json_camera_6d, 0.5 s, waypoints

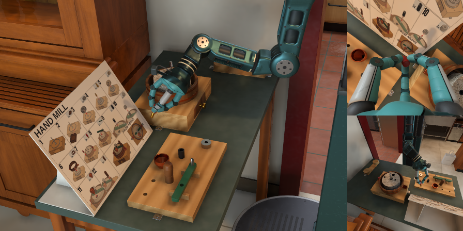R -57 -28 1516, -57 69 44, 15 -43 89, 13, tips 0 -14 151, 13 7 151, -13 8 151. Base. Camera 1785, -6 -82 -57
{"arm": {"position": [-0.057, -0.028, 1.516], "rotation": [-0.805, -0.576, -0.140, 0.154, -0.431, 0.889], "gripper": 0.013, "thumb": [0.000, -0.014, 0.151], "index": [0.013, 0.007, 0.151], "middle": [-0.013, 0.008, 0.151]}, "base": [0.000, 0.000, 0.000]}

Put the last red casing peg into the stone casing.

{"arm": {"position": [-0.047, -0.079, 1.604], "rotation": [-0.919, -0.368, 0.141, 0.361, -0.643, 0.676], "gripper": 0.000, "thumb": [0.000, -0.004, 0.146], "index": [0.000, 0.000, 0.144], "middle": [0.001, -0.002, 0.142]}, "base": [0.000, 0.000, 0.000]}
